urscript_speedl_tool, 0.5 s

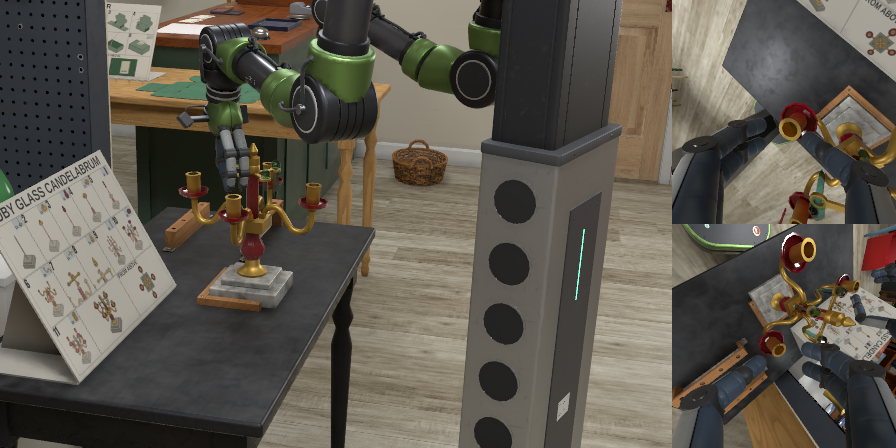R -56 439 1920, -43 84 -32, -46 -52 -72, 37, tips 0 -28 145, 12 27 146, -12 26 146. L -165 493 1689, 16 92 -36, -33 39 86, 37, tips 0 28 145, 12 -27 146, -12 -27 147. Base. Camera 1491, 1 32 95, 100 -3 0

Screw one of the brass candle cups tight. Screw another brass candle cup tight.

speedl(in_tool([-0.044, 0.015, 0.035, -0.05, 0.66, -1.10]), a=5) # right
rq_move(181) # right
set_thumb([0.000, 0.000, 0.000]) # right
set_index([0.000, 0.000, 0.000]) # right
set_middle([0.000, 0.000, 0.000]) # right
speedl(in_tool([0.001, 0.000, 0.001, 0.00, 0.00, 0.00]), a=5) # left
rq_move(180) # left
set_thumb([0.000, 0.000, 0.000]) # left
set_index([0.000, 0.000, 0.000]) # left
set_middle([0.000, 0.000, 0.000]) # left
set_base([0.000, 0.000, 0.000])
